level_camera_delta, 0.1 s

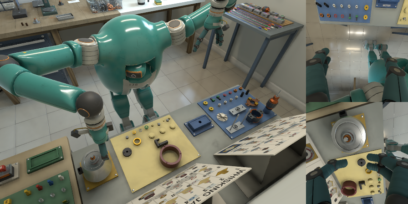R -171 595 334, 0 100 -1, -30 0 95, 40, tips 0 -29 129, 12 28 131, -12 28 130. L 273 435 803, 0 100 0, -89 0 -46, 126, tips 0 75 145, 12 -74 147, -12 -74 147. Base. Camera 709, 1 72 69, 100 -1 0

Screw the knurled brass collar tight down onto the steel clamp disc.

R530520525501456500500t500500500i500500500m500500500 L500500500
